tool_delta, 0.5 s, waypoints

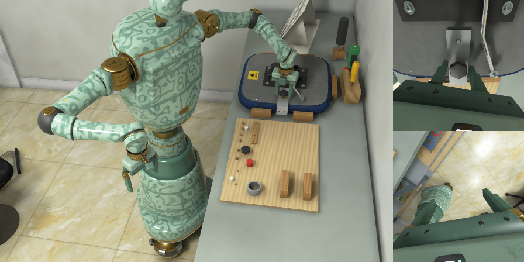R -260 1165 1084, 0 100 1, -69 0 -72, 110. L 329 1277 1688, 1 100 0, 91 -1 -42, 48. Base. Camera 1367, -4 66 75, 100 6 0

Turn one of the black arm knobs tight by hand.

R500500500 L500499500500500584452 B500500500
